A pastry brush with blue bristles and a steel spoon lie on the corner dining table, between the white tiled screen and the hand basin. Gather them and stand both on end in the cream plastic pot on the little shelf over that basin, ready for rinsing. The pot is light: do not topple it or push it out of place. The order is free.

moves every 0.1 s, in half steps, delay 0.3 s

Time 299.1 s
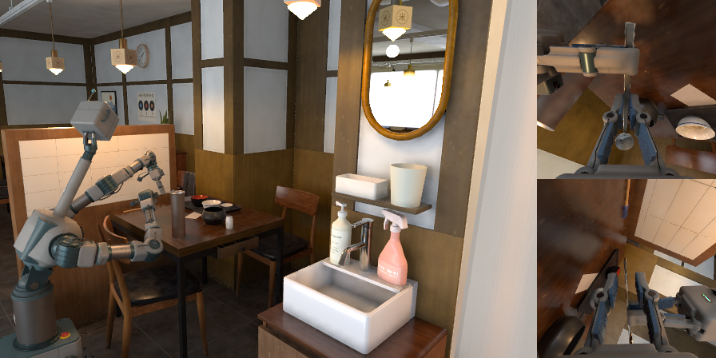C511 R337636789490529595460411523026e363667677 L350627793540589477491529595007e291604739

hold
hold
hold
hold
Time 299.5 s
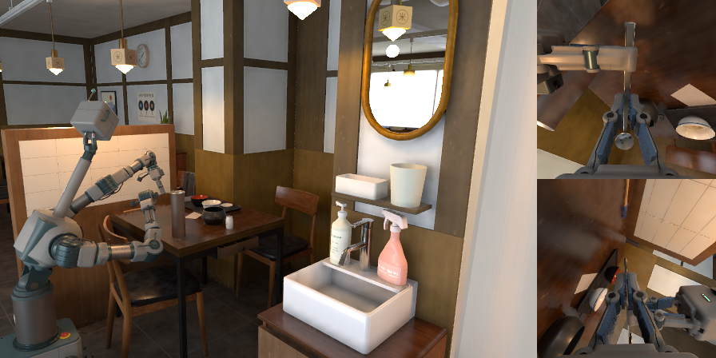C511 R337636789490528595460411522002e363667677 L350627793540589477491529595007e291604739

hold
hold
R499496496
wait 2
L499498498502500500523
hold
L499498498500500500500
hold
L497496497500500500507
R499498498 L494490499
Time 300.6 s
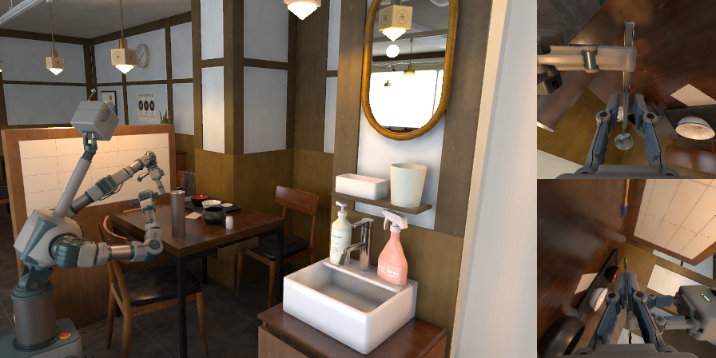C511 R337636789490528595460411522002e363668676 L351627793540589478491528595030e291604739

R501500496 L492484500500500500505
R501502494 L484478507
R504502493 L474474515501498502500
R505498487 L458482529501494506500
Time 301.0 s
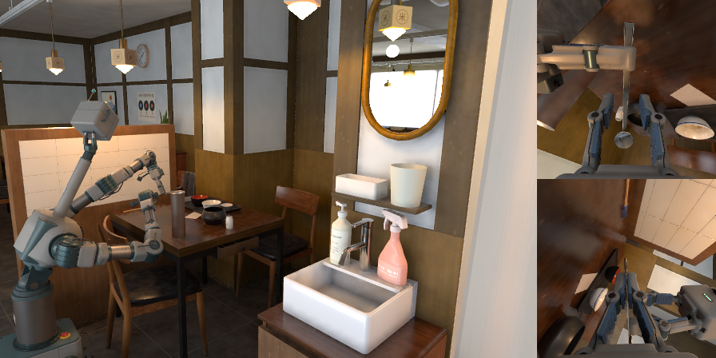C511 R338636789490528595460411522002e363668676 L350626794540589478490528595040e291604739

R503490478 L443494542500490508500
R503478468 L432510556499488512500
R503466462 L425520565501486515500
R504456458 L420526570503484515500
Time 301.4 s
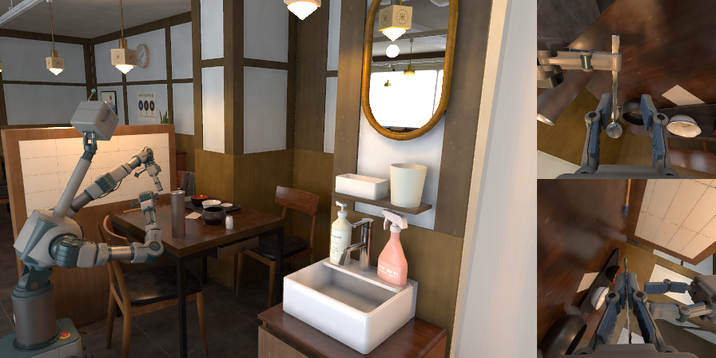C511 R339637787490528595460411522002e364669675 L343623799538590479487528595042e288602743

R503454453 L418528569503484515500
R501452451 L421530568502484517500
R501452453 L423532566502484517500
R503452453 L425538565503484515500e478520552
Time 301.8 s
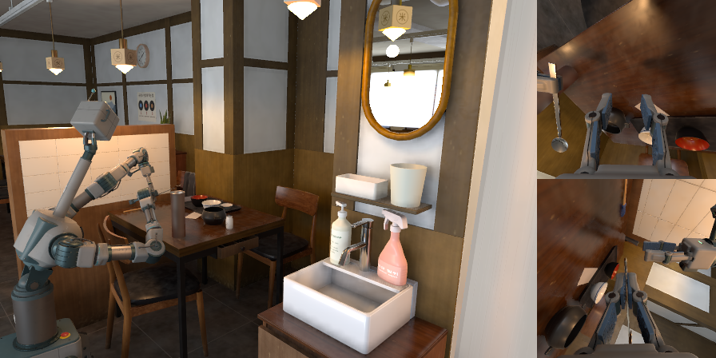C511 R339630779490528595460411522002e367666671 L327628814531594484473525593042e285603751

R503452451 L425542565505484515500
R500454455e513474480 L426544561505484515500
R501458459 L429548559505482513500
R501466467 L428550561507482514500
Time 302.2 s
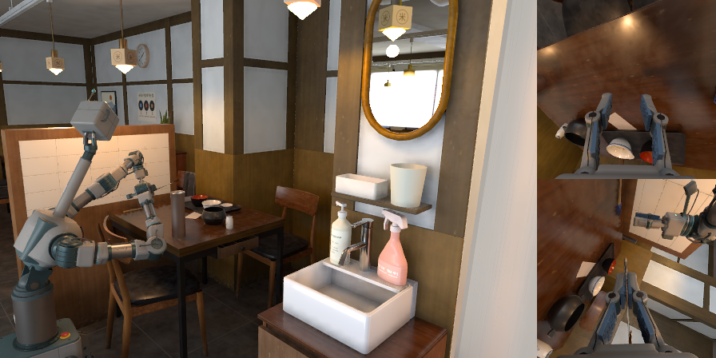C511 R340620769490528595460411522002e370661667 L311636830521597488460520589042e281606761

R502474474 L428550561507484514500
R502484484 L431550560505484513500
R500490492 L434550556505484513500
L439550550506486512500
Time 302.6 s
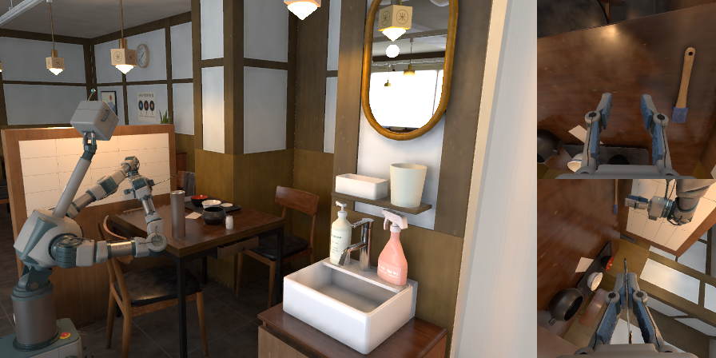C511 R340612761490528595460411522002e373656663 L295647845512599494446512584042e278612770

L449550542506488510500
L462546530506490508500
L473540520505494505500
L481528512503496503500
